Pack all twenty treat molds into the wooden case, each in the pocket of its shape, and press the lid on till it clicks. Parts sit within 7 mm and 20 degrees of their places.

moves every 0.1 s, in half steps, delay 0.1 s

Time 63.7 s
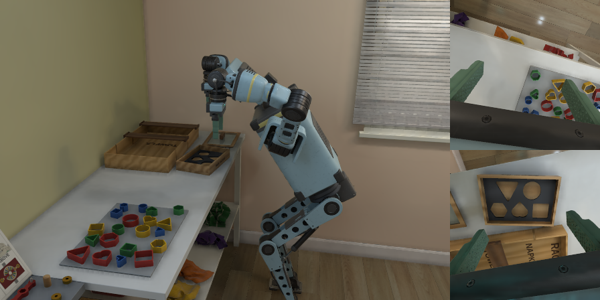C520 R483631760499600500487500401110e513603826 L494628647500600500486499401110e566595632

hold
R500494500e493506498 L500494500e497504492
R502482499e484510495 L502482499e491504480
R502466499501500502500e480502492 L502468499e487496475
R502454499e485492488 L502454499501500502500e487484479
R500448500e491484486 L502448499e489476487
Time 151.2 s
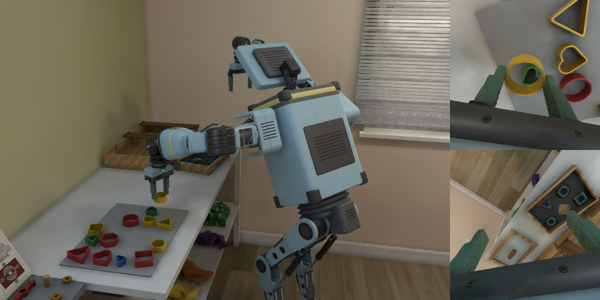C520 R519609766499600500421500439110e583590791 L439687633499600500438499422053e495614584

L536500606502502499500
L534500607e442522528
L536502606e436528534
L535502604499502498500e427534546
L535500604
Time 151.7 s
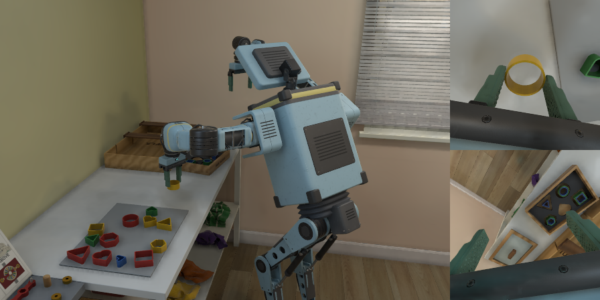C520 R519609766499600500421500439110e583590791 L447687659500600500437500423053e483617590

L534500607
L534502607
L536500606502502499500
L536500606
L535500604
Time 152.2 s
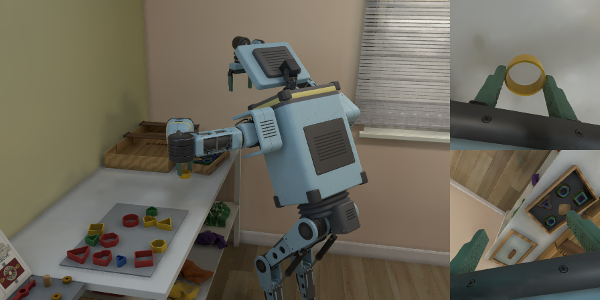C520 R519609766499600500421500439110e583590791 L456687688500600500436500424053e461629609

L536500606500502500500
L534500607
L536500606e469536622
L536500606
L535500604501502502500
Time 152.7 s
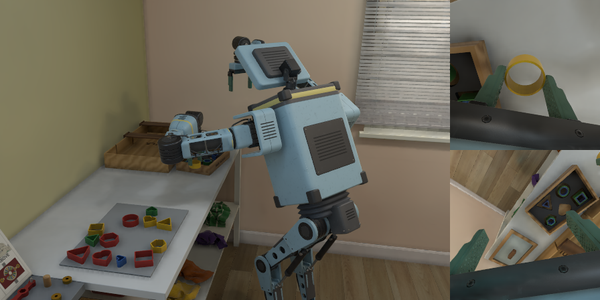C520 R519609766499600500421500439110e583590791 L466687718500600500435500424053e448643641

L536502606
L535504604502502499500
L533508599
L531512591500502500500e518506593
L522516571
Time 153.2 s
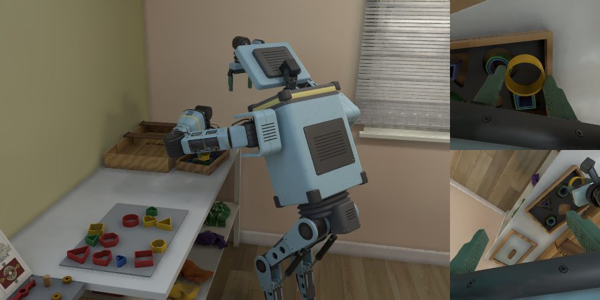C520 R519609766499600500421500439110e583590791 L475688746500600500434500425053e448649673

L515520544
L508516523
L503508508
hold
hold
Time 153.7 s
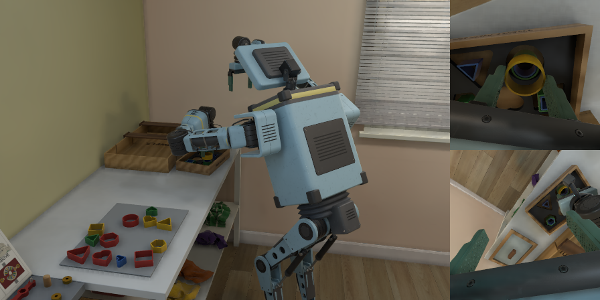C520 R519609766499600500421500439110e583590791 L477692755500600500434500425053e451650684

L499506498
L499514498
L500516500
L500514500
L500512500
L500512500
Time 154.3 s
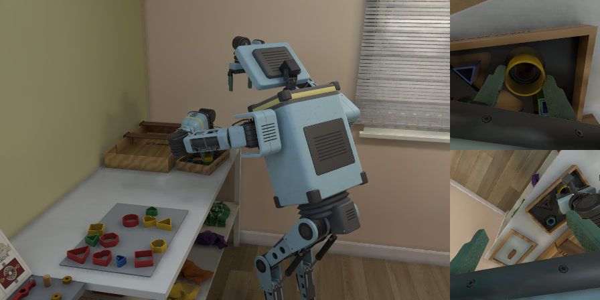C520 R519609766499600500421499439110e583591791 L477695755500600500433500425053e452652684

L500516500
L500520500
L500522500
L500522500
L500514500
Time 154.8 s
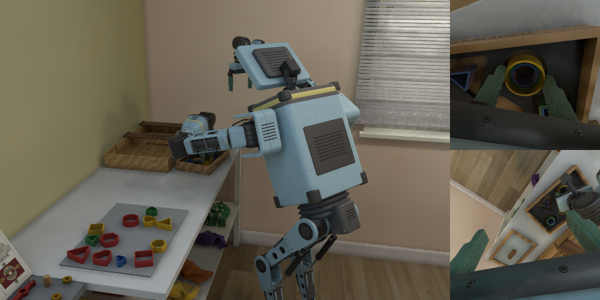C520 R519609766499600500421499439110e583591791 L477699755500600500433500425053e452654683

L500504500
hold
hold
L500502500500500500510
L500502500500500500507
hold
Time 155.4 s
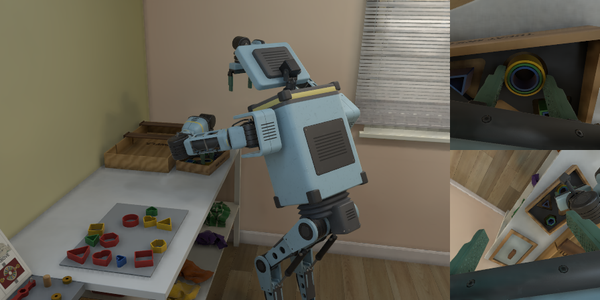C520 R519609766499600500421499439110e583591791 L477701755500600499433500425060e452655683

hold
L500490500
L500476500
L499460496
L496448487500502500500
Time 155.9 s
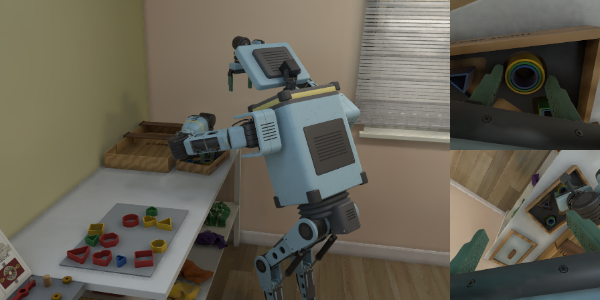C520 R519609766499600500421499439110e583591791 L477699755500600500433500425060e452654683

L485448463
L473460431500504500500e478474434
L467476408500506500500e475476407
L464488398500506500500
L463496396499506498500
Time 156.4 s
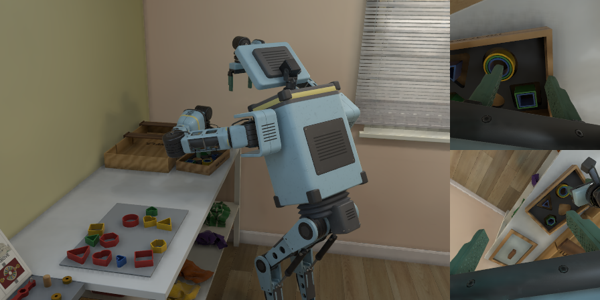C520 R519609766499600500421499439110e583590791 L472688741500600500431500427060e447648670

L463498396499506498500
L465500396498506501500
L467500395498506501500
L467500395500504500500
L467500395500504500500
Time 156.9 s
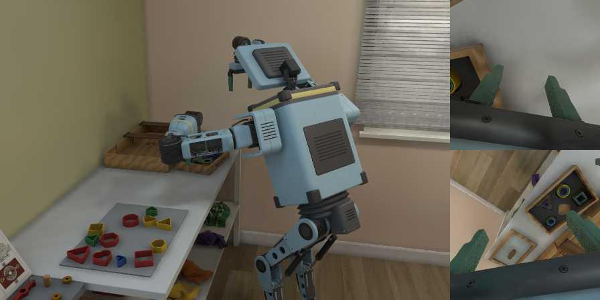C520 R519609766499600500421499439110e583591791 L463687712500600500427500432060e448642637

L467500395500506500500
L471500394500506500500
L473500393498506501500
L473500393497506499500
L475498393499504498500e580452418
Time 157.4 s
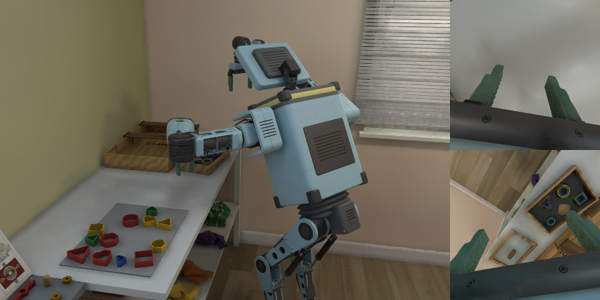C520 R519609766499600500421499439110e583591791 L455687683500600500424500436060e463628607

L476498392500504500500
L478500391501506502500
L481502393498506501500
L480500391498506501500
L482498390500506500500e580482463
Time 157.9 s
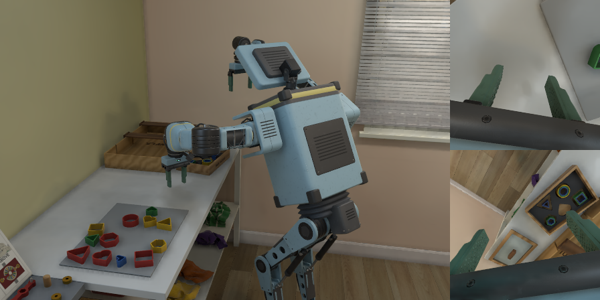C520 R519609766499600500421499439110e583590791 L449687653500600500420500439060e487615588

L485498393500506500500
L487500391500506500500
L488500390498506501500
L491500391498506501500e554498484
L491500391e546506487
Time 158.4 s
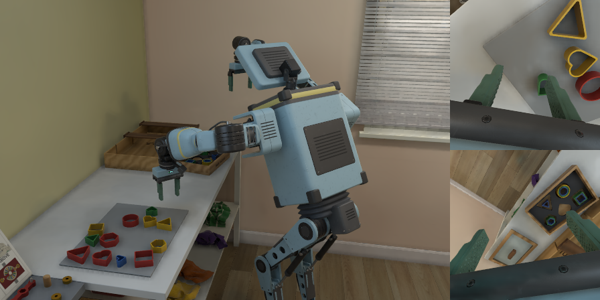C520 R519609766499600500421499439110e583590791 L446687623500600500417500444060e506610581

L491500391500504500500e539504491
L493500391500506500500e534506493
L495500390498508501500e527510493
L497502389498506501500e519514494
L495508392498506501500e511516494
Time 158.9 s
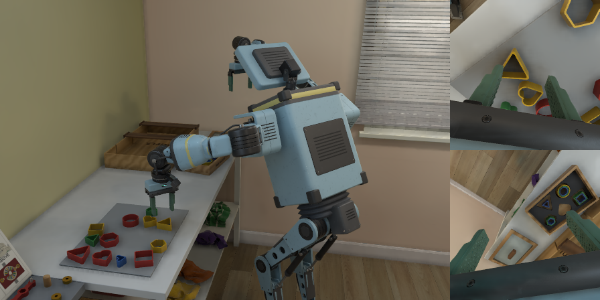C520 R519609766499600500421499439110e583591791 L444687592500600501414500448060e517612578

L496518400498506501500e501520496
L497530410497506499500e494526496
L497536435e491526497
L497534467500504500500
L498524488
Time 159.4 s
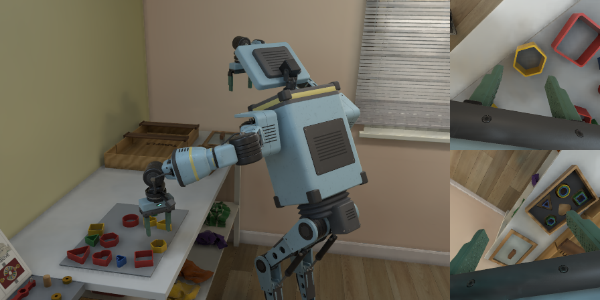C520 R519609766499600500421499439110e583590791 L444693567500600500412500452060e517619577

L499510496
hold
hold
L501510502500500500497
L501520502500500500497
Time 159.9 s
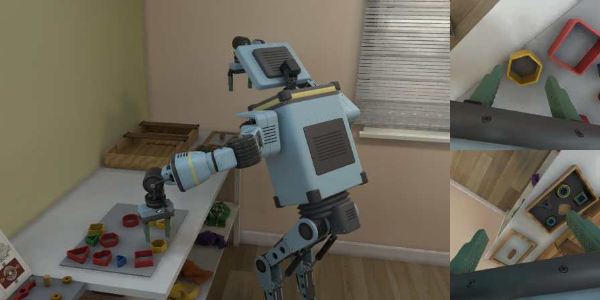C520 R519609766499600500421499439110e583590791 L444697565500600500411500454060e517620577

L501524502
L500524500
L500520500
L500514500
L500508500
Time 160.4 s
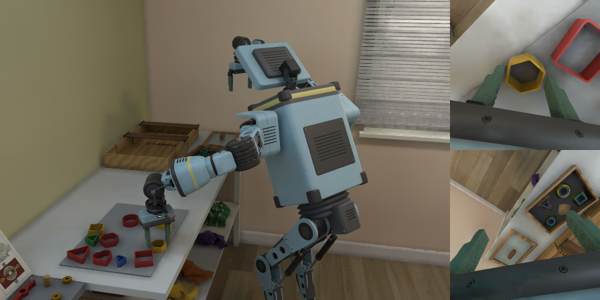C520 R519609766499600500421499439110e583590791 L444702566500600500411500454057e516623576

hold
hold
hold
L500500500500500500487
hold
hold
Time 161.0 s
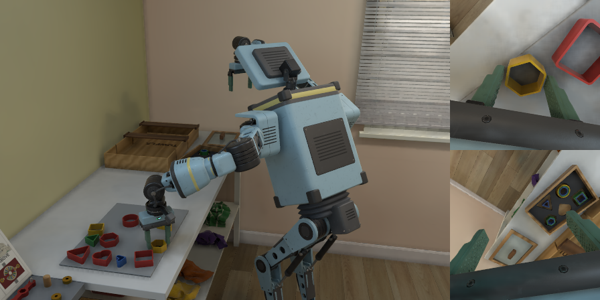C520 R519609766499600500421499439110e583590791 L444704566500600500411500454052e516623576

hold
L500492500
L500478500
L499460504
L501442510
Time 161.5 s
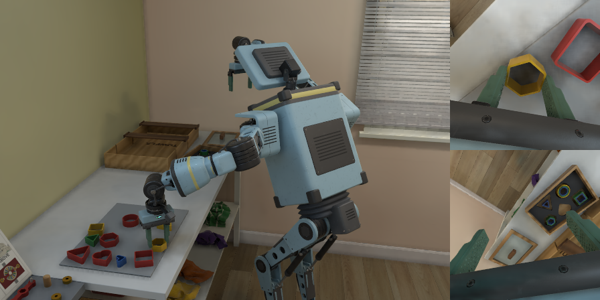C520 R519609766499600500421500439110e583590791 L444701566500600500411500454049e516622576

L502438531500498500500
L503452565
L501468592500498500500
L503484604
L503494609502498499500e489490504
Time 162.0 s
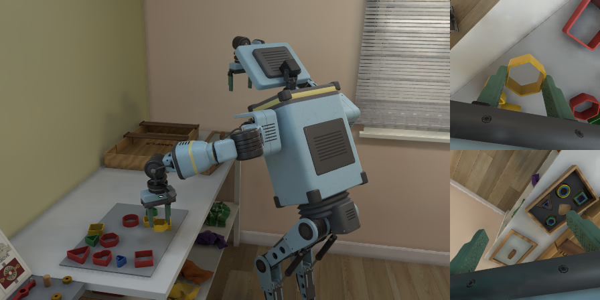C520 R519609766499600500421500439110e583590791 L444688579500600500412500453049e518614578

L503500609502496499500e480496504
L505500610e475494506
L505500608e466494507
L505500610500498500500e457496510
L505502610e451500512
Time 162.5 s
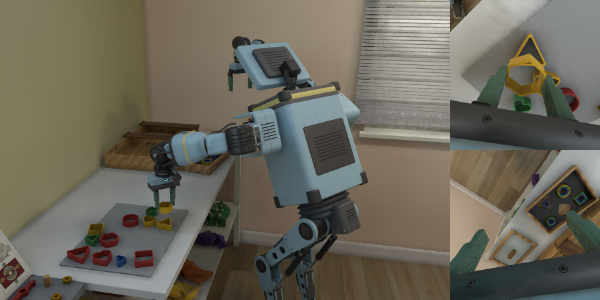C520 R519609766499600500421500439110e583590791 L445687609500600500413500451049e512611579

L507502609502498499500
L507500609502496499500
L509500609
L509502609502498499500e425520529
L509502609502498499500e421530535
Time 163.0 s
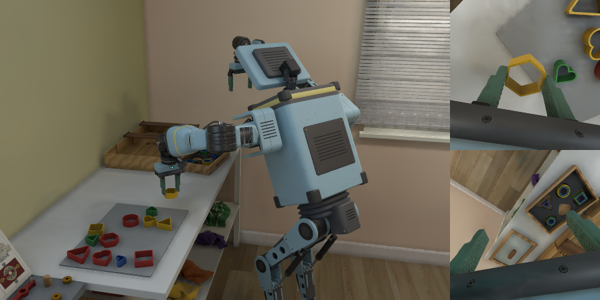C520 R519609766499600500421500439110e583590791 L446687639500600500414500449049e496612584

L509500609500498500500e417532543
L511500608500498500500e416536551
L513500609500496500500e417542560
L513500607
L513500607
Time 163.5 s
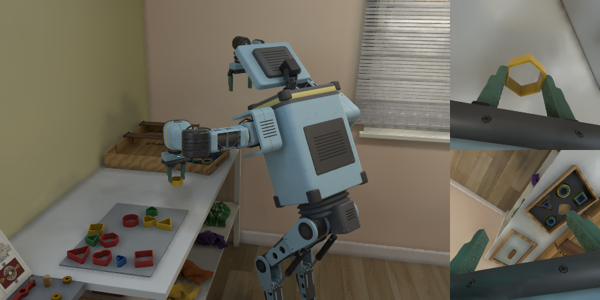C520 R519609766499600500421500439110e583590791 L449687669500600500416500446049e473621597

L515500607502498499500
L517502608
L517500608501498502500
L517500608501496502500
L519500607e463538611
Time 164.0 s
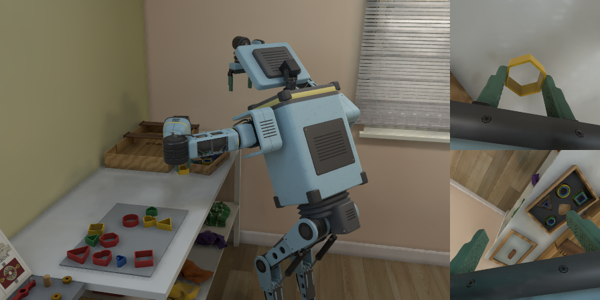C520 R519609766499600500421500439110e583590791 L453687699500600500417500445049e453637622

L519502607500498500500e472532613
L519500607e481526614
L521502607500498500500
L523500606
L523500606502498499500
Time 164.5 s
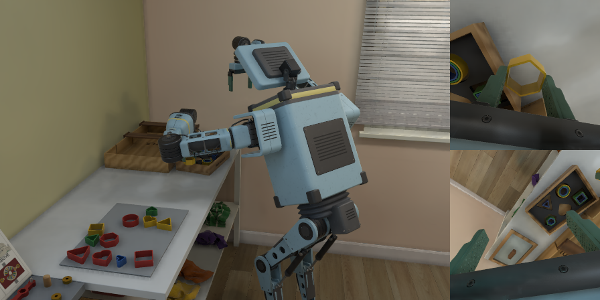C520 R519609766499600500421500439110e583590791 L457687729500600499418500443049e446646654

L523500606
L523500606501498502500
L525500606501498502500
L525500606503498501500
L523502606503498501500e541488598
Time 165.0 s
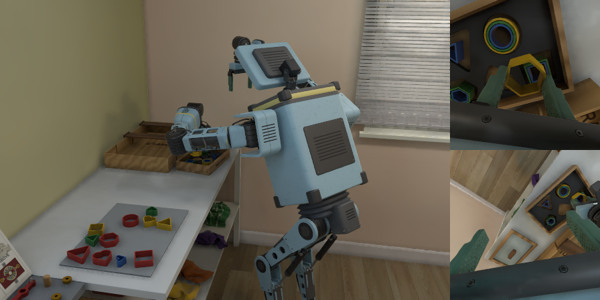C520 R519609766499600500421500439110e583590791 L464687758500600499419500441049e451648684

L523504606501498502500e549484595
L524508602502498499500e554486592
L522514590502498499500
L515516571503498501500
L508520544501498502500
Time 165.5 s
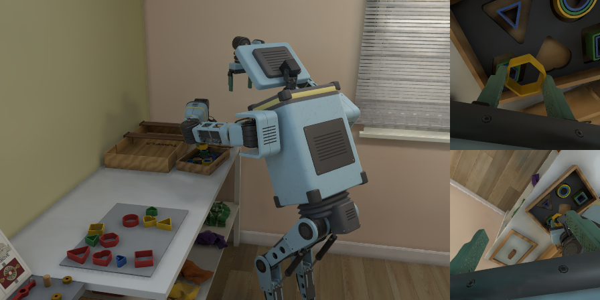C520 R519609766499600500421500439110e583590791 L470689786501600499420500439049e465645711

L503518522
hold
hold
hold
L500506500
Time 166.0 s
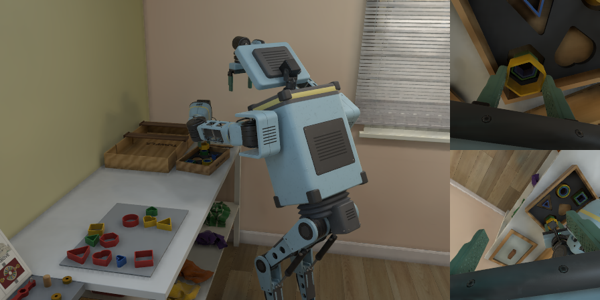C520 R519609766499600500421500439110e583590791 L471692792500600500421500439049e470645716

L500514500
L500516500
L498512501
L500510500
L500512500
